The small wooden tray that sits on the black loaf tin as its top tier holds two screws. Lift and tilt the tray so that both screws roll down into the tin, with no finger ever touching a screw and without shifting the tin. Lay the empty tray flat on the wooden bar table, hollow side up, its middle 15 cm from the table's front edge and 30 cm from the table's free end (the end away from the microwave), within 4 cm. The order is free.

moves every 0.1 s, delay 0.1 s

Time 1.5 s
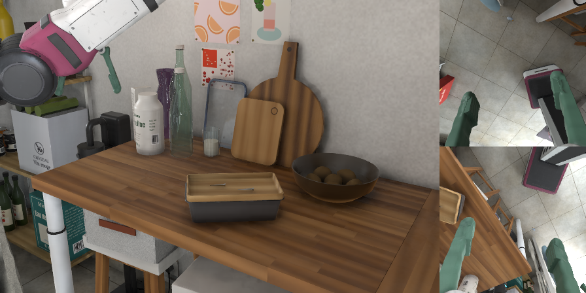C519 R436549471500600500401500484100e484488436 L300602527500600500599500517100e312566470

hold
R498500502500501502500
R491501509501504508500
R479501522502509518500
R470498537503515529500
R468493552504523537500
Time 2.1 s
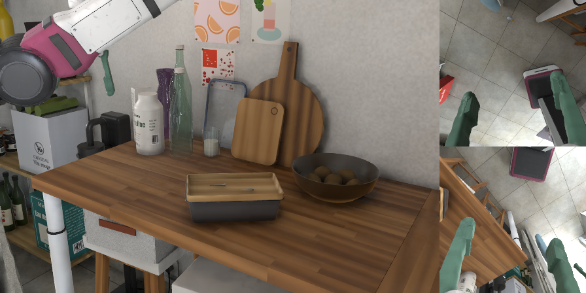C519 R430549478481598503402481493100e486491438 L300602527500600500599500517100e312566470

R474488567504531543500
R490486577503536545500e518554508
R511488579502539542500e515556504
R528494574501539537500
R538501561500536530500
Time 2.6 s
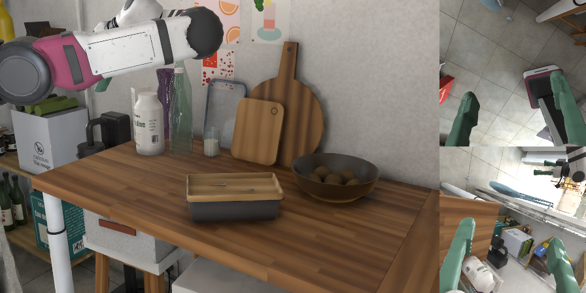C519 R426543515430559539454420539100e494516442 L300602527500600500599500517100e312566470

R536506544499528522500
R524506524500517512500
R510502510501508504500
hold
R499500500500501500500
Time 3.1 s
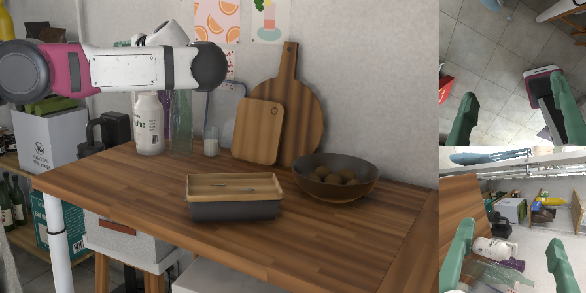C519 R440545531434540563493413548100e496529440 L300602527500600500599500517100e312566470

hold
R500500501500500501492
R504499505500503503500
R509498510501507506485
R517498517502513513500
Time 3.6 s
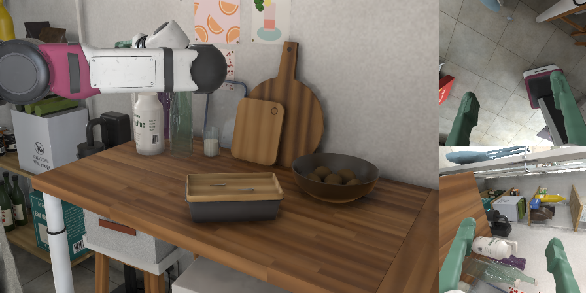C519 R441545533435538566498413549095e496531440 L300602527500600500599500517100e312566470

R526497524502519519486
R537497528502525523500
R545498529502529526488
R550501526502530528500
R552504522502530528488
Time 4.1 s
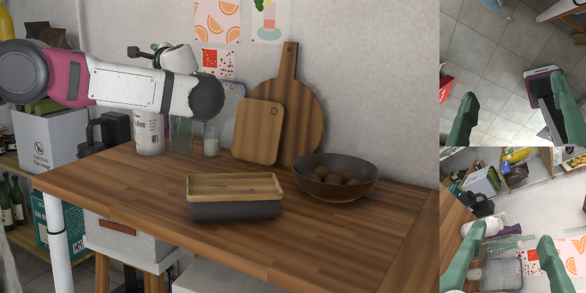C519 R462544547463510592557424531069e494546438 L300602527500600500599500517100e312566470

R553509517501530528500
R553513512500530528489
R553518507499531528500
R552524502498531528489
R548530498497530528500
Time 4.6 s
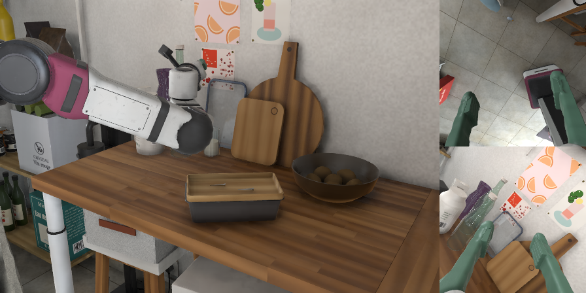C519 R491553553515505599593466487049e488561439 L300602527500600500599500517100e312566470

R544534495495530528489
R539539491494530528500
R534544487492530528489
R527548484490530527500
R521549481489530526489
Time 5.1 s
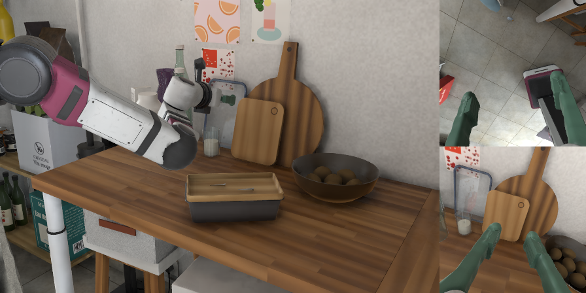C519 R510573548553531579582505443031e482569444 L300602527500600500599500517100e312566470

R514549477487530525500
R509547473486530524500
R503543470484530523500
R498538468484528521500
R496529470485525517500
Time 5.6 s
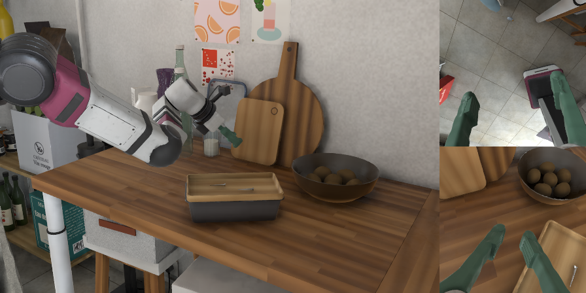C519 R515600532559576527528512405023e473572458 L300602527500600500599500517100e312566470

R495520474487520513500
R495511482491514509500
R497506489494508505500
R499502494497504502500
hold
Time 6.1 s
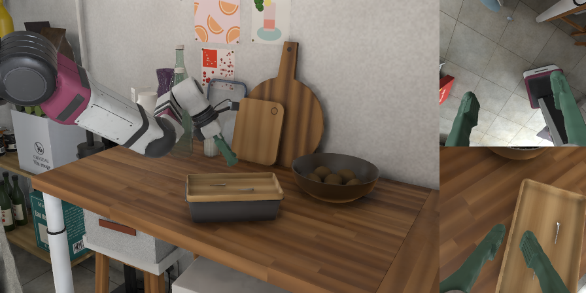C519 R513607523551586502505500400023e470570463 L300602527500600500599500517100e312566470

hold
hold
R501506501
R501512501
R501517501
R501520501
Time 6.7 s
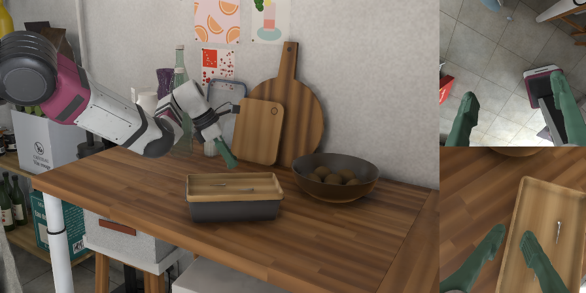C519 R514609523551586502504500400023e469570464 L300602527500600500599500517100e312566470

R501517500
R500513500
R500509500
R500505500
hold
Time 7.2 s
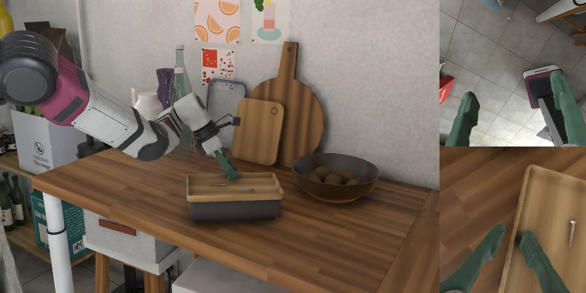C519 R514617524551586502504500400023e466572465 L300602527500600500599500517100e312566470

hold
R500504500500500501477
hold
hold
hold
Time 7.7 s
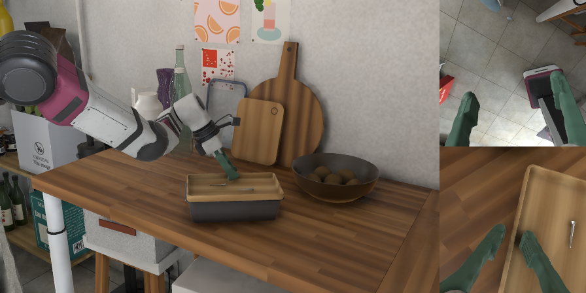C519 R514617523551586502505500400022e466573465 L300602527500600500599500517100e312566470

R500504501
hold
hold
hold
hold
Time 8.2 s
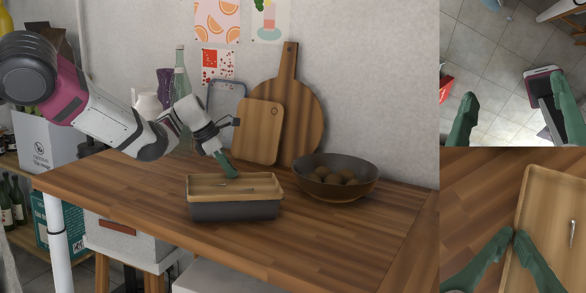C519 R514617524551586503505500400004e466573464 L300602527500600500599500517100e312566470

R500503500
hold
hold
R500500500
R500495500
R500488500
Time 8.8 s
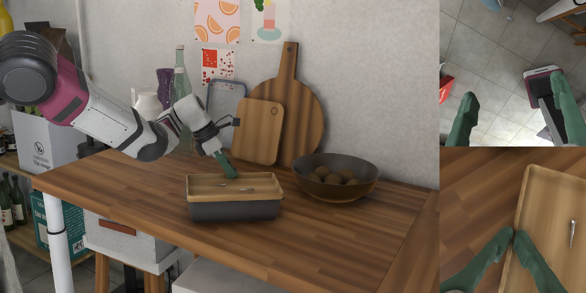C519 R514617524551586503505500400004e466573464 L300602527500600500599500517100e312566470

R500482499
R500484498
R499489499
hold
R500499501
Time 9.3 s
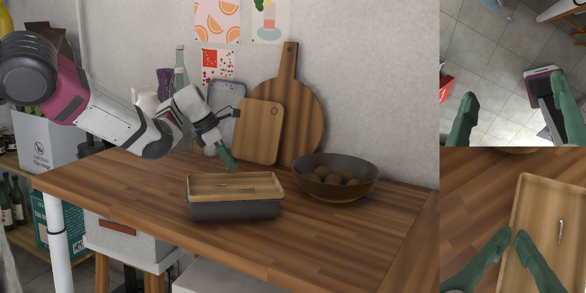C519 R514611523551586503505500400005e469571464 L300602527500600500599500517100e312566470

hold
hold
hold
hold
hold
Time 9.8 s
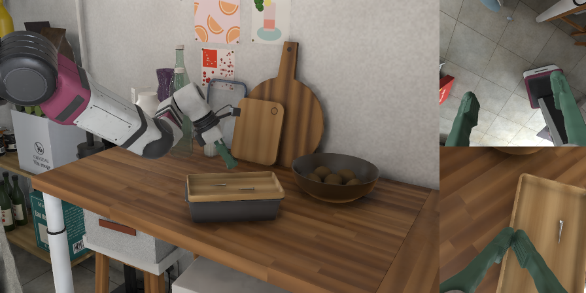C519 R514611523551586503505500400000e469571464 L300602527500600500599500517100e312566470

R500500500500500500523
hold
hold
hold
hold
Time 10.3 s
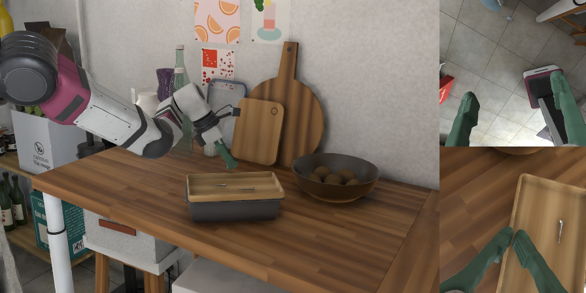C519 R514611524550586503505500400010e469571464 L300602527500600500599500517100e312566470

hold
hold
hold
R500501500
R500504500500499500500
R500508501500498500500
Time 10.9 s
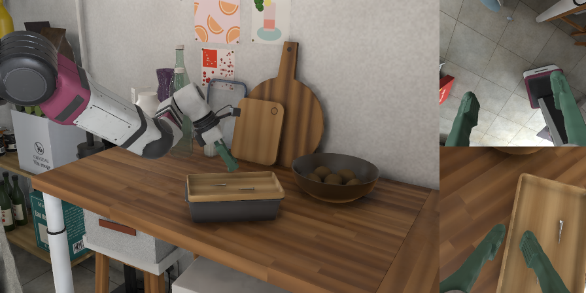C519 R514611524551586503505500400023e469571464 L300602527500600500599500517100e312566470

R500511501500498500500
R499512501
R499511501500499500500
R500509500
R500506500
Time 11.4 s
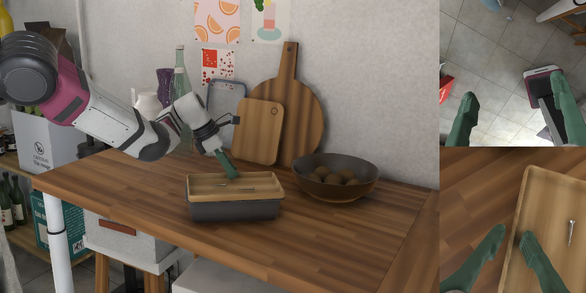C519 R514617524550586504507500400023e467572464 L300602527500600500599500517100e312566470

R500504499
hold
hold
R500504500500500500477
hold
hold
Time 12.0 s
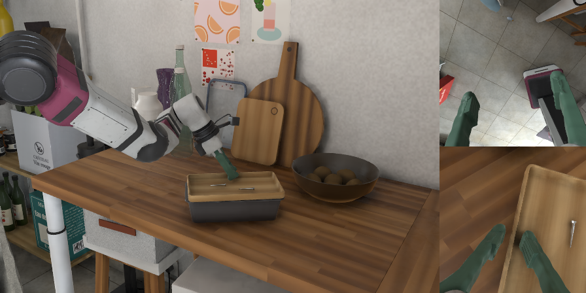C519 R514617524551586504508500400023e466573464 L300602527500600500599500517100e312566470

R500504500500500501500
hold
hold
hold
hold
